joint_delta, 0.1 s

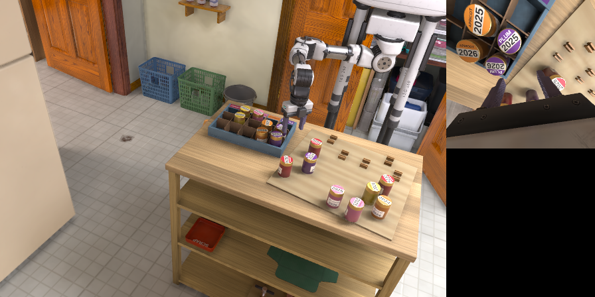R joints 73 93 -86 92 93 -94 -26, 731 -247 968, -1 0 -100, -71 71 0, 66. Torso joints 661. Base. Camera 1989 -33 1783, -74 -30 -60, -42 91 6

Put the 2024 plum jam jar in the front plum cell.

R427497502463494497536500 B500500500
